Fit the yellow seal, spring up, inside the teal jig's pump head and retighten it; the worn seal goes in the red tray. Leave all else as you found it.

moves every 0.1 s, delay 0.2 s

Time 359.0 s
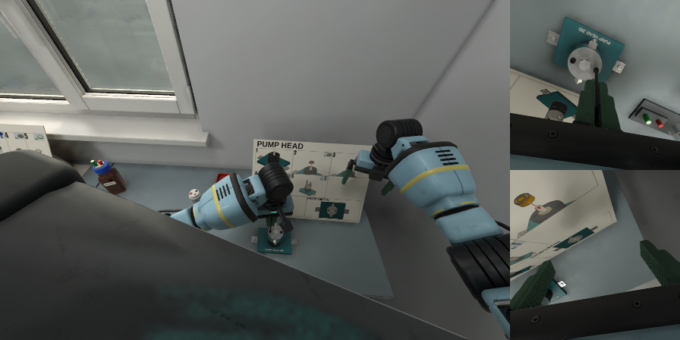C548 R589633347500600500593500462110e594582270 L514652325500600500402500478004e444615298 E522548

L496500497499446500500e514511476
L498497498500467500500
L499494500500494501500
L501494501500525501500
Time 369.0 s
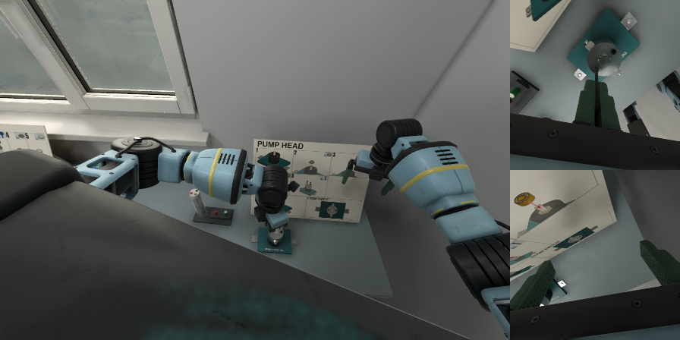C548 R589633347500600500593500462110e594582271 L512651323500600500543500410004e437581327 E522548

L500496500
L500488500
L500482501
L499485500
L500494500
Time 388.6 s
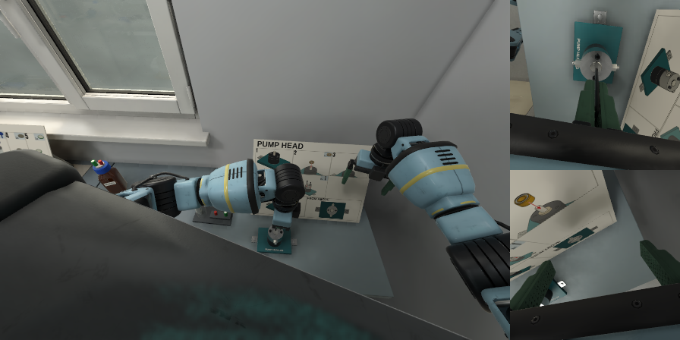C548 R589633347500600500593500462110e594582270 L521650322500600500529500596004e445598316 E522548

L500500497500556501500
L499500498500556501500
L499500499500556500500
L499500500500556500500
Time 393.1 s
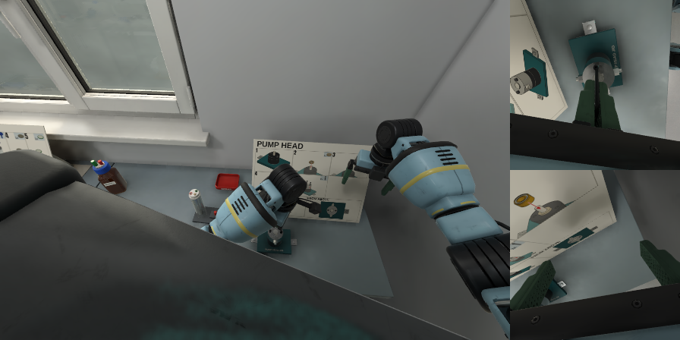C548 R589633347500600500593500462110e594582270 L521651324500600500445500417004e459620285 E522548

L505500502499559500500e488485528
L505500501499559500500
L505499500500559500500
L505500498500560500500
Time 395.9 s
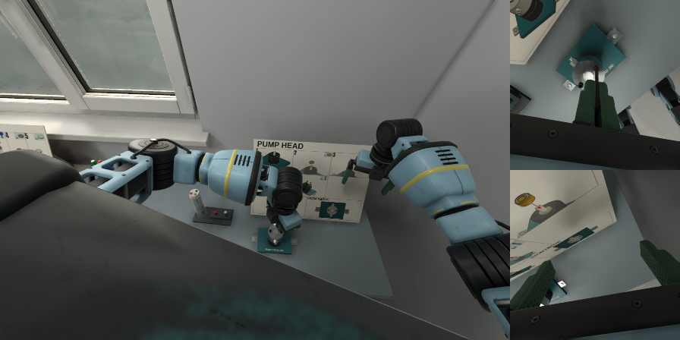C548 R589633347500600500593500462110e594582271 L521651322500600500542500409004e446581327 E522548

hold
L500500500
L500498500
hold
L500499500
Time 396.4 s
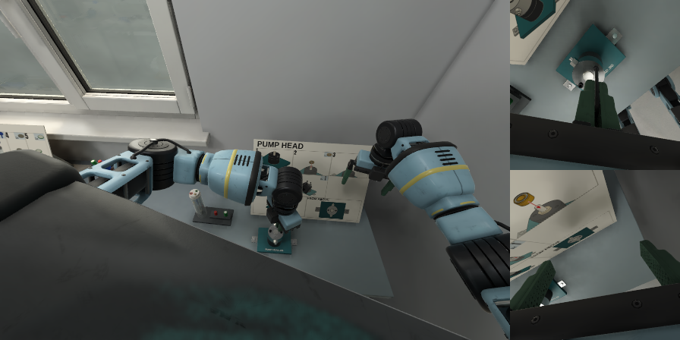C548 R589633347500600500593500462110e594582270 L521651322500600500542500409004e446581326 E522548

L500503500
L500505500
L500504500
hold
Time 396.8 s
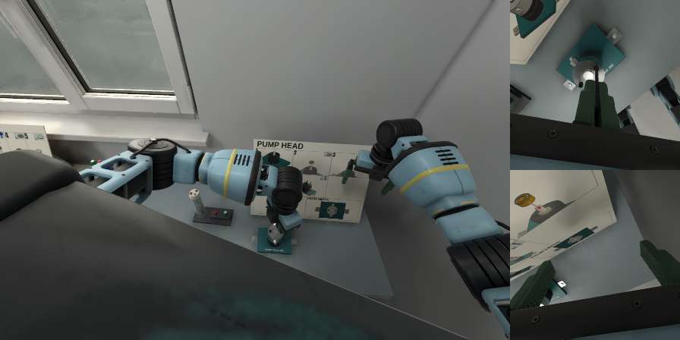C548 R589633347500600500593500462110e594582270 L521651322500600500543500410004e446581326 E522548

hold
hold
L500495500
L500487500
L500483501
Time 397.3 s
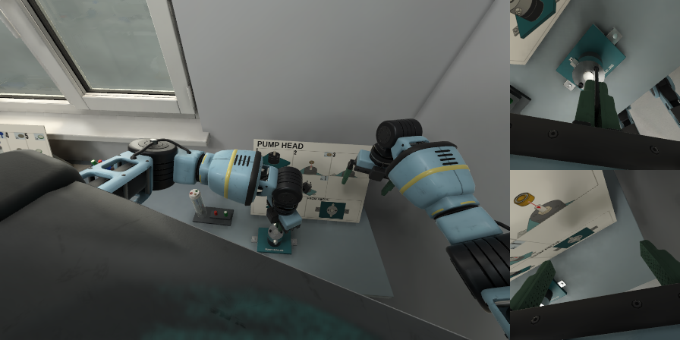C548 R589633347500600500593500462110e594582270 L521651322500600500543500410004e446581326 E522548

L500486500
hold
L500500500
L500503500
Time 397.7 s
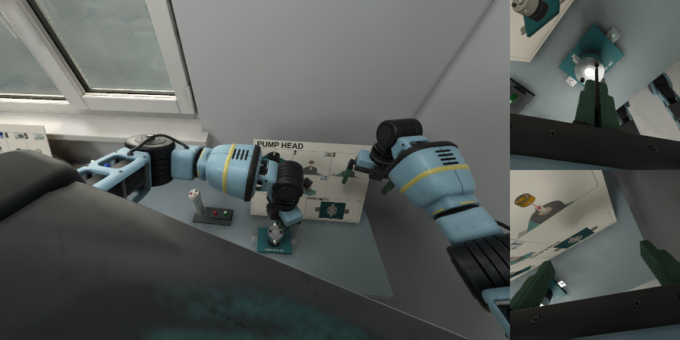C548 R589633347500600500593500462110e594582270 L521646322500600500543500410004e445579327 E522548

hold
hold
hold
L500508499500498500500
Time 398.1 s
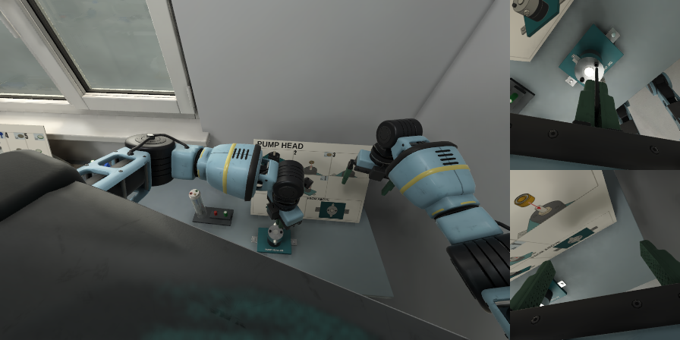C548 R589633347500600500593500462110e594582270 L521646322500600500543500410004e445579327 E522548

L500515499500496500500
L500514499500496500500
L500507501501498500500
L500505500
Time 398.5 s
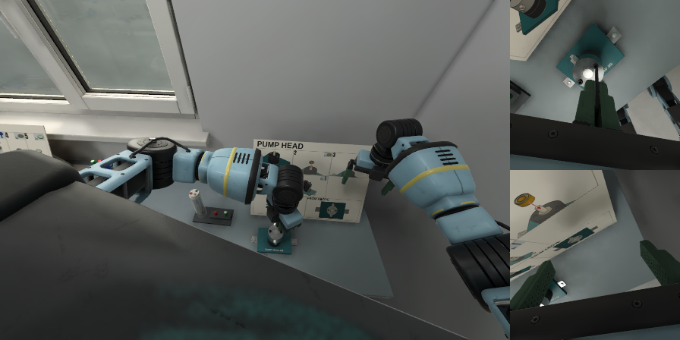C548 R589633347500600500593500462110e594582270 L521650321500600500546500411004e446581327 E522548

L500505500
hold
L500503500
hold
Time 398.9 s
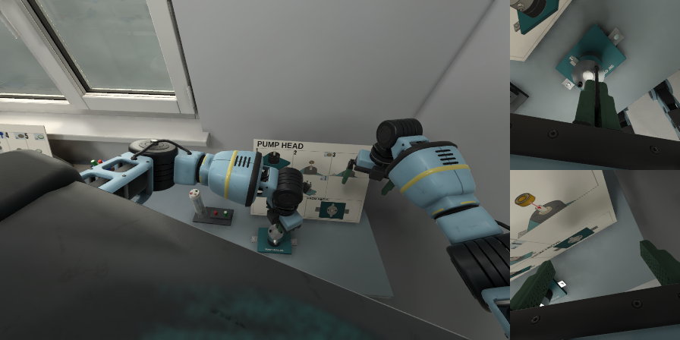C548 R589633347500600500593500462110e594582271 L521651322500600501547501412004e446582326 E522548

hold
L500500500
L500497500
hold
L500499500
L500503500
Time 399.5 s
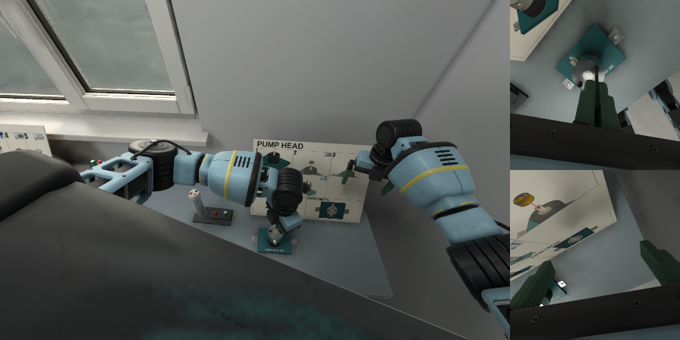C548 R589633347500600500593500462110e594582270 L521651321500600500547501412004e446582326 E522548

L500505500
hold
L500503500
hold
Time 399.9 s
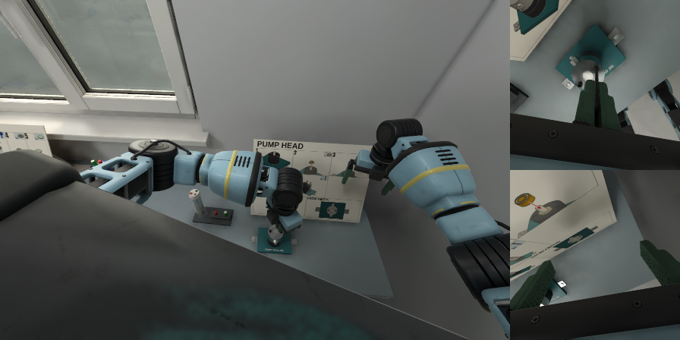C548 R589633347500600500593500462110e594582270 L521651322500600500547501412004e446582326 E522548

hold
L502501498500476500500
L503501497499451500500e502510495
L505500497499441499500
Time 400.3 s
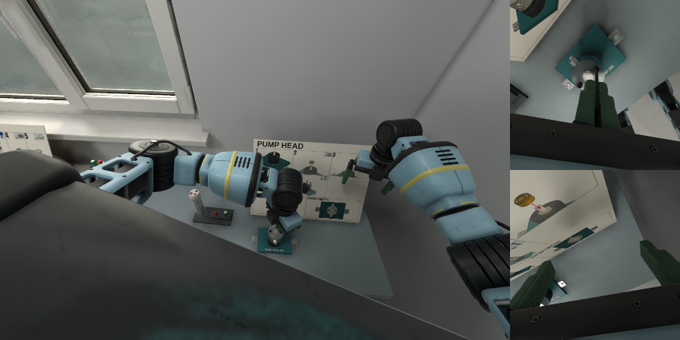C548 R589633347500600500593500462110e594582270 L521652321500600500550501413004e446582326 E522548

L505500498500440499500
L505500499500440499500
L505500500500441499500
L505500501500441499500
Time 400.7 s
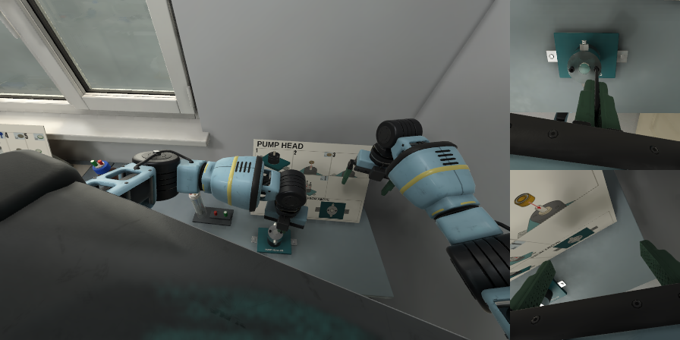C548 R589633347500600500593500462110e594582270 L523652320499600500598501482004e447587323 E522548

L505501502500441499500
L504501504500441499500
L503500504500441500500
L502500505500440500500
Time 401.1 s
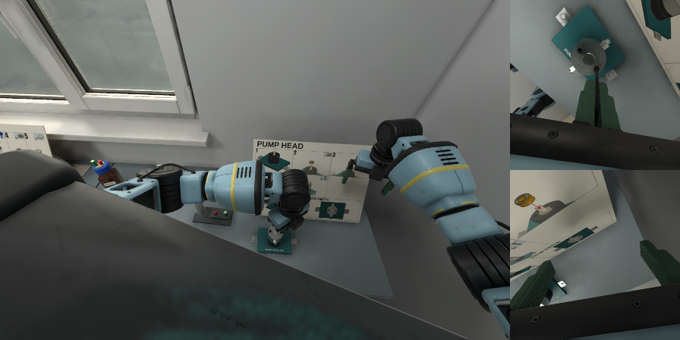C548 R589633347500600500593500462110e594582270 L525652321500600500577500564004e448594319 E522548

L501500505500441499500
L500500505500441499500e502512488
L499501505500441500500
L498501505500441500500
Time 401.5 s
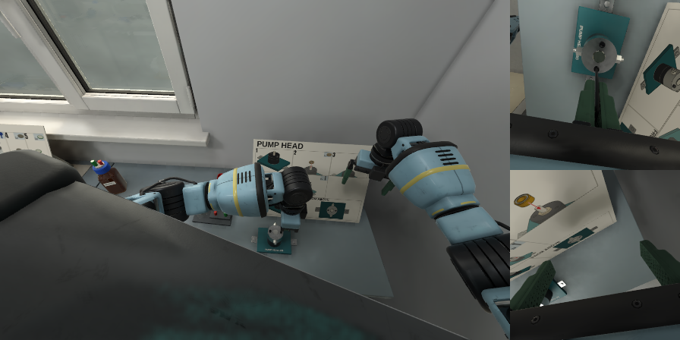C548 R589633347500600500593500462110e594582270 L526652323500600500499500600004e450601313 E522548

L496501505500441499500
L495501504500441499500
L495500503500441500500
L495500502500441500500
